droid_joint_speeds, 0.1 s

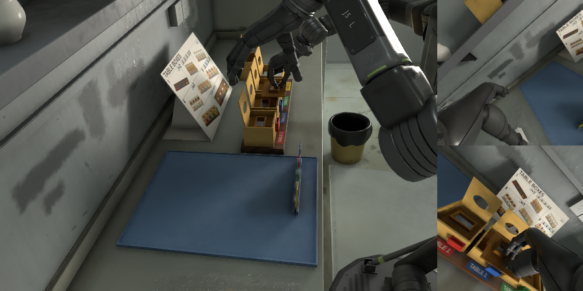R joints 75 73 -83 114 51 -56 49, 478 -333 152, 6 -3 -100, 100 5 6, 0, tips 15 38 124, 24 54 125, 6 54 125, -10 42 56, -22 41 51. L joints 109 58 -62 104 84 -104 43, 432 290 473, 0 0 -100, -100 0 0, 96, tips 15 12 123, 21 -106 124, 4 -106 125, -13 -107 122, -28 -104 102. Torso joints 355. Base. Camera 332 990 793, 24 -80 -56, -97 -23 -9

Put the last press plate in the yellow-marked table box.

[-0.08, 0.27, 0.04, -0.53, 0.53, 0.49, -0.83, 1.00, 0.000, 0.000, 0.000, 0.000, 0.000, 0.000, 0.000, 0.000, 0.000, 0.000, 0.000, 0.000, 0.000, 0.000, 0.000, 0.00, 0.00, 0.00, 0.00, 0.00, 0.00, 0.00, 0.00, 0.000, 0.000, 0.000, 0.000, 0.000, 0.000, 0.000, 0.000, 0.000, 0.000, 0.000, 0.000, 0.000, 0.000, 0.000, 0.000, 0.000, 0.000, 0.00]
